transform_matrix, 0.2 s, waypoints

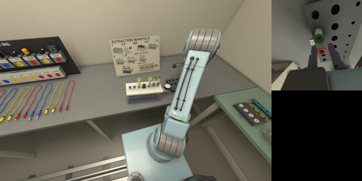R 484 -359 70, 0 0 -100, -100 6 0, 29. Base. Head -15 52. Camera 13 165 608, 60 -16 -79, -26 -97 0
matrix: -0.056 -0.998 -0.002 0.484 -0.998 0.056 0.004 -0.359 -0.004 0.002 -1.000 0.070; gripper: 0.029
base: 0.000 0.000 0.000
head: -0.262 0.906

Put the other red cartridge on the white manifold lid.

matrix: -0.057 -0.998 -0.001 0.483 -0.998 0.057 0.003 -0.359 -0.003 0.002 -1.000 0.069
